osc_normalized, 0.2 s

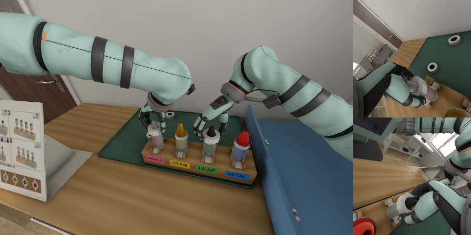R 516 10 1011, -1 1 -100, -42 91 1, 46, tips 13 9 105, 18 68 105, 4 67 105. L 519 186 1012, 0 0 -100, -34 -94 0, 46, tips 13 -9 105, 18 -68 105, 3 -68 105. Base. Head 14 21. Camera 222 23 1275, 79 23 -57, 24 -97 -6

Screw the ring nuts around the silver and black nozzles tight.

[-0.004, 0.000, -0.003, -0.012, -0.002, -0.052, 0.31, 0.012, 0.173, -0.050, 0.000, -0.112, -0.025, 0.000, -0.058, -0.012, 0.002, 0.001, -0.004, -0.001, 0.000, -0.053, 0.27, 0.006, -0.109, -0.025, -0.006, 0.072, -0.012, 0.000, 0.038, -0.012, 0.000, 0.000, 0.000, 0.000, 0.000]
